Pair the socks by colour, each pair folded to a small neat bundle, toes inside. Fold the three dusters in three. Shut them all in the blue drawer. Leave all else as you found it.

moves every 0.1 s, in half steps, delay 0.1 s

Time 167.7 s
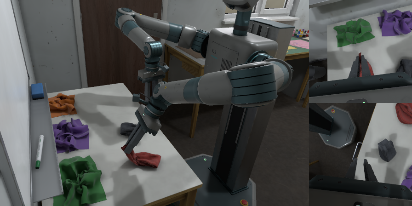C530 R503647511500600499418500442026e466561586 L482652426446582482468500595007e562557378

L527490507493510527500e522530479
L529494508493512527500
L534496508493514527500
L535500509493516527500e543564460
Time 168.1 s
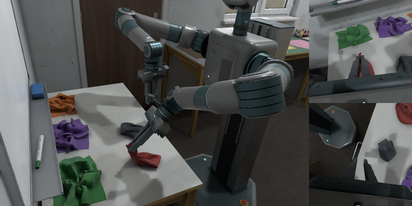C530 R503647511500600499418500442026e466561586 L486651427434573482474500597007e567562374

L539500506495518526500e557582457
L543502505496520524500
L546504504498522521500
L554516506498524514500e588570457
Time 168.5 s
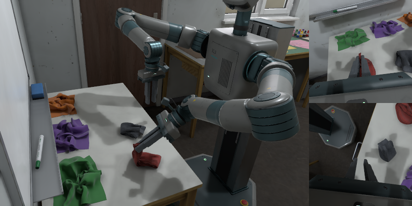C530 R503647511500600499418500442026e466561586 L492652428423563488484500599007e576574367

L560526506498526510500e599570457
L560536506499526506500e596562463
L555538504500524504500e592554472
L540528504e567540481
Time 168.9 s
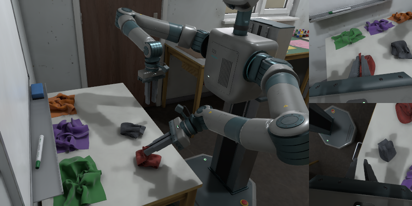C530 R503647511500600500418500442026e466561586 L501657429419559498497500600007e591584361

hold
L509506504500504500500
hold
hold
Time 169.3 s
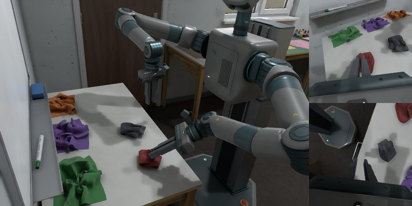C530 R503647511500600500418500442026e467561586 L504659429419559501501500600007e596587360

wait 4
L498498504
hold
hold
hold
